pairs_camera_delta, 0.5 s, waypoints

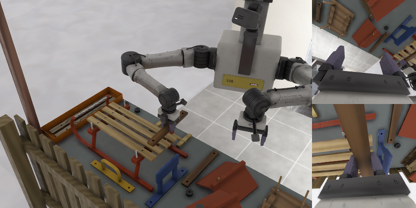R 62 107 1573, 2 79 61, 79 36 -49, 35. L 350 127 1227, 2 79 62, -95 -18 25, 94. Base. Camera 1298, -2 -79 -62

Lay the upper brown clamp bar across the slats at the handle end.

R: position x=-171 y=-65 z=+71 rotation rx=+0.1 ry=+0.1 rz=+0.2 grip=-11 | L: position x=+0 y=+0 z=+0 | base forward=+0 left=+0 turn_left=+0.0
